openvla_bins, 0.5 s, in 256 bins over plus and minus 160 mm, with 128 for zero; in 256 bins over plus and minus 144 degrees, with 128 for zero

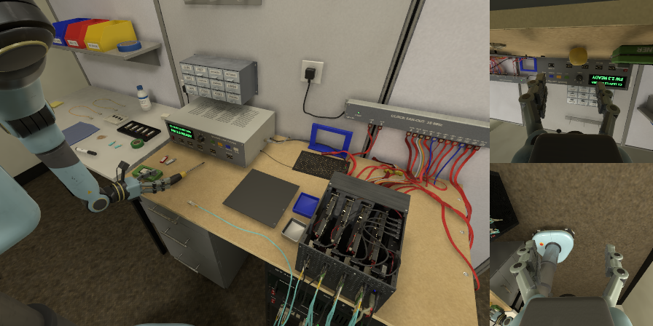R -91 592 31, 2 74 67, -51 58 -63, 104. L -321 54 904, 66 -27 70, -74 -40 54, 82. Camera 1419, -6 -76 -65

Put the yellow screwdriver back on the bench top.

128 128 128 128 128 128 255 118 137 112 128 128 128 255
